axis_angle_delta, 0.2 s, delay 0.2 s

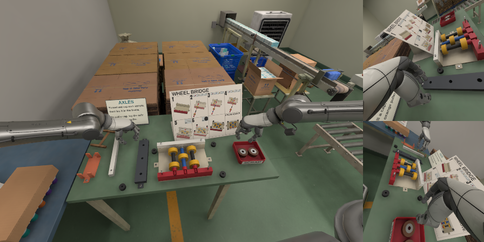R 500 -374 152, 0 0 -100, 56 83 0, 19, tips 15 26 134, 16 76 135, 7 47 80, -10 43 71. L 621 151 113, 0 1 -100, -45 89 1, 34, tips 14 -25 134, 25 -76 136, 7 -76 135, -11 -43 72. Base. Camera 136 -15 665, 71 -13 -69, -18 -98 0

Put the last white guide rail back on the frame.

right position: 0.0 0.0 0.0; gripper: 1.9; thumb: 0.0 0.0 0.0; index: 0.0 -0.1 0.0; middle: 0.0 0.0 0.0; ring: 0.0 0.0 0.0
left position: 0.9 8.6 -1.6; rotation: -0.02 0.00 -1.00 21.1; gripper: 3.5; thumb: 0.0 0.0 0.0; index: 0.0 0.0 0.0; middle: 0.0 0.0 0.0; ring: 0.0 0.0 0.0
base: 0.0 0.0 0.0
